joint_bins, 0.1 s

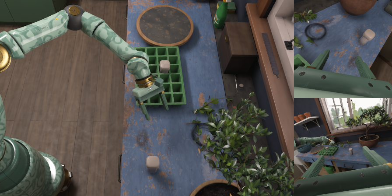R joints 43 29 -31 137 -133 59 -10, 399 3 1224, 36 93 -7, 93 -36 -2, 110. L joints 52 90 -63 83 -72 40 -48, 494 589 1009, 68 -16 -72, -22 -97 0, 76. Torso joints 365. Camera 810 151 1995, -34 40 -85, 71 70 4

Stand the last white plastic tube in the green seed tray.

128 128 128 128 128 128 128 255 131 118 131 120 127 140 110 177 128
